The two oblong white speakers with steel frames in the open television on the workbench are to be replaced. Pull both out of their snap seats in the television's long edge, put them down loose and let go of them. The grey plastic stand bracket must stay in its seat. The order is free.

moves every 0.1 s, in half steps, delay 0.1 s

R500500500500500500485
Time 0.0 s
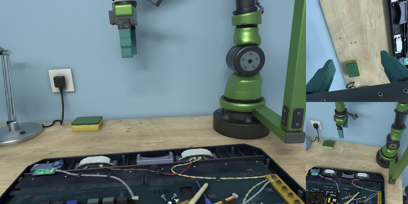C516 R482510414500600500496500400094e559440413

R497506491500508500500
R491514480500520500500
R482528461500534500500
R473542441500546500500
R468556424500554500500
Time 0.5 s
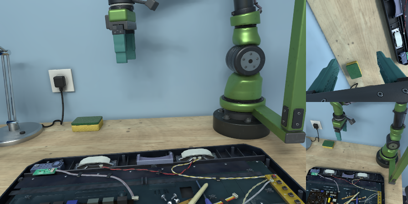C516 R479515408500600500478500402079e556440412

R464560419500558500500
R464564417500558500500
R464564419500558502500
R464566419500558502500
R464570421500558502500
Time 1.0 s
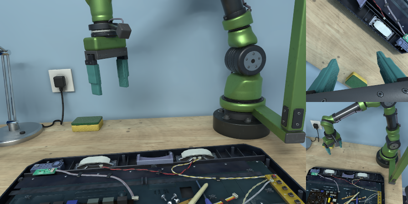C516 R470531387500600501432501427079e540444408

R466574424498560502500
R467576428498560502500
R471576441500558500500
R479572454500558500500
R486558472500550502500
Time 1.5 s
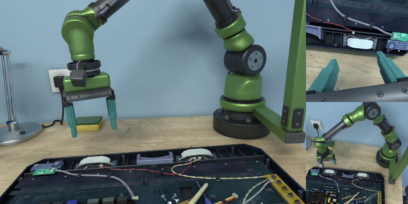C516 R461551368501600500404501472079e524454397

R492540487500538502500
R497522495500524502500
hold
R500502500500502500500
hold
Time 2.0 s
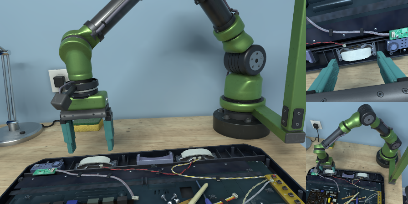C516 R460559365500600500400500496079e519458392

hold
R502508500
R504520499
R505530497
R503534496
R500530498
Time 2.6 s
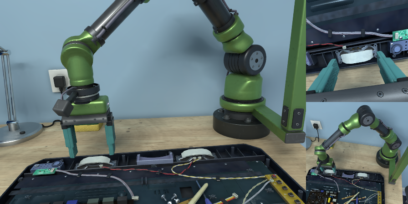C516 R461562365500600500400500496079e518459391

R500524500
R500518500
R500512502
R500506502
R500502500
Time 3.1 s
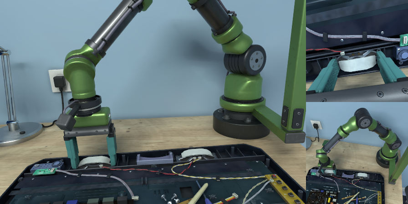C516 R461568365500600500400500496079e516462390

hold
R500500500500500500460
R500500500500500500460
R500500500500500500460
R502500500500500500460
R502502500500500500490
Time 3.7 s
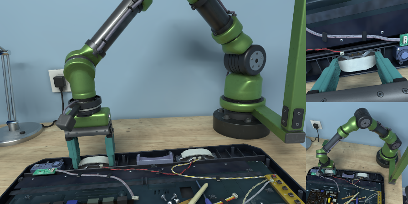C516 R460568365500600500400500496072e516462390

R502502500500500500490
R502494500500500500490
R502466500
R500440500
R500450500
R500476500
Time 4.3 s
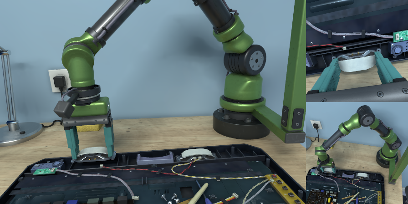C516 R461561365500600500400500496071e519459391

hold
hold
hold
R500496514
R499492532
R497490558
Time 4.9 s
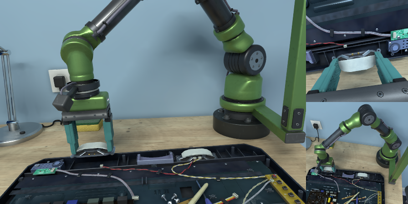C516 R461559366500600500400500496071e520458392

R496496574
R496520566
R497542546
R500550524
R500546510
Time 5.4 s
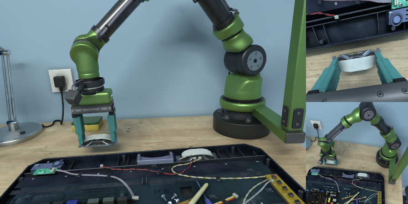C516 R460562381500600500400500496071e519457398

R500532502
R500520500
R500510500
R500506500500500500510
R500504500
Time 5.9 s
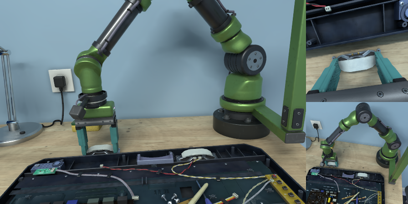C516 R460570383500600500400500496071e515460397

hold
hold
hold
hold
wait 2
R500484500
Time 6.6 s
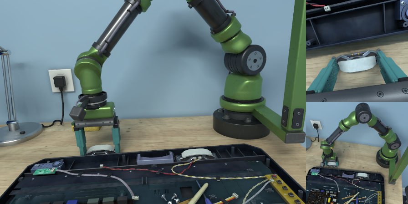C516 R460570383500600500400500496081e515460397

R502464498500500500497
R517440495
R536428491
R565442486
R593468478
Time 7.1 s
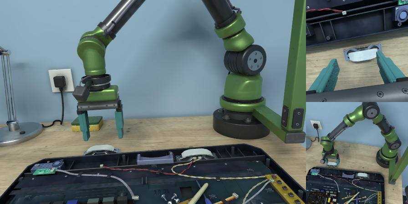C516 R465557381499600500400499496078e523454398

R605488474
R609498475
R609500475
R609500475
R607502474
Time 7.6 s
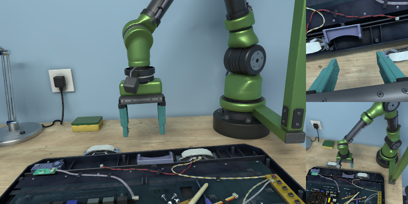C516 R493555374499600500400499496078e542444400

R605506474
R595510479
R580514482
R555516486
R534514491
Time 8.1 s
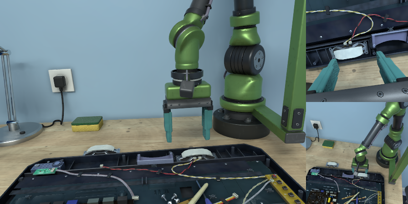C516 R518557369499600500400499496078e555441404

hold
R504502499
hold
hold
R504512501
R506526501
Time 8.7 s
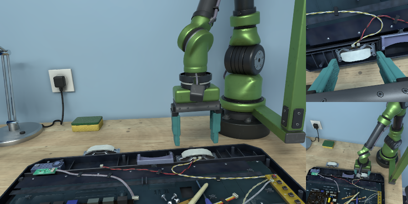C516 R521560368500600500400500496078e555441403

R506532501
R502532498
R500528500
R500524500
R500516500
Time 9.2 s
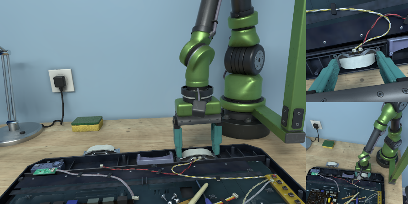C516 R522567368500600500400500496078e550443398

R500510500
hold
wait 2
R500500500500500500460
R500500500500500500460
R500500500500500500460
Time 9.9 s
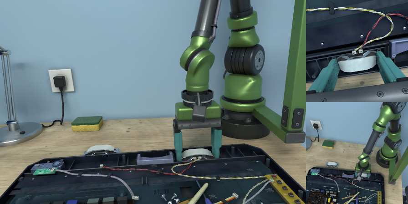C516 R522569368500600500400500496078e548443396

hold
R502502500500500498490
R502502500500500498490
R502486500500500500490
R502454500
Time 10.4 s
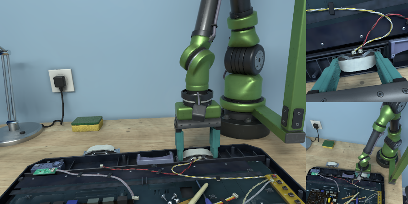C516 R522568368500600500400500496071e548443396

R500442500
R498462500
R500484500
hold
hold
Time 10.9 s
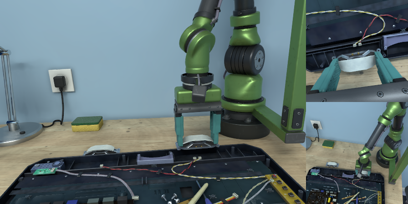C516 R522559368500600500400500496071e555441403

hold
R491498509
R480496521
R463492539
R449492553
R442498558
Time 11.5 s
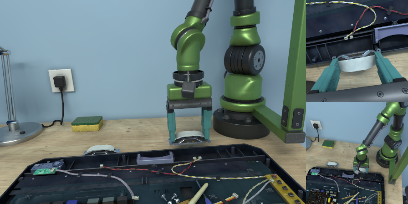C516 R516558374500600500400500496071e555441405

R445508556
R459528544
R474544526
R488546512
R497540506
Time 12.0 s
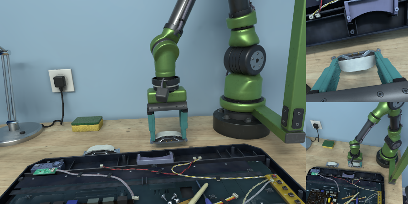C516 R506564385500600500400500496071e547442403

R500528502
R500518500
R500508498
R500504498500500500510
R500504500
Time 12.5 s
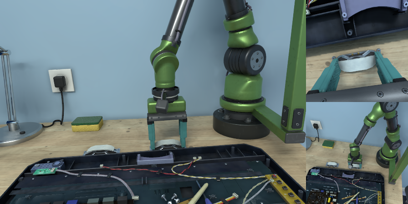C516 R505570385500600500400500496071e541445400

hold
hold
hold
hold
hold
hold
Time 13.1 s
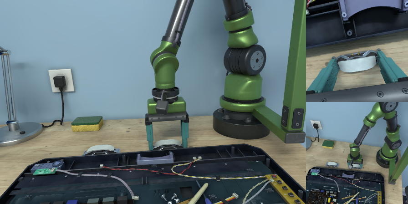C516 R505570385500600500400500496081e540445400

R500488500500500500513
R500474500
R498450500
R495432503
R488422512
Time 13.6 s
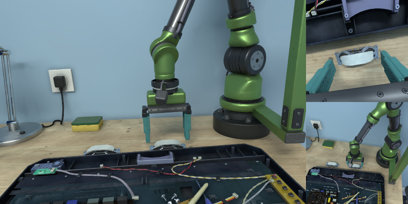C516 R505563385500600500400500496094e546443403

R478422523
R473434528
R473452528
R480470523
R485482516
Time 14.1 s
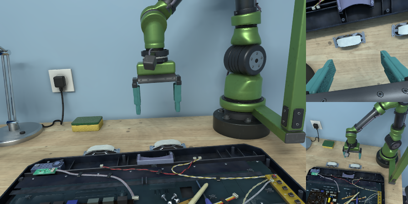C516 R499546392500600500400500496094e558440410

R493492507
R498498502
hold
hold
hold
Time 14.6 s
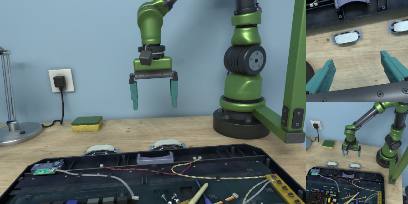C516 R498544393500600500400500496094e558440410

hold
hold
hold
hold
hold
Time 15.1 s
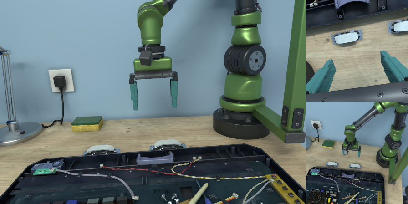C516 R498544393500600500400500496094e558440410

done
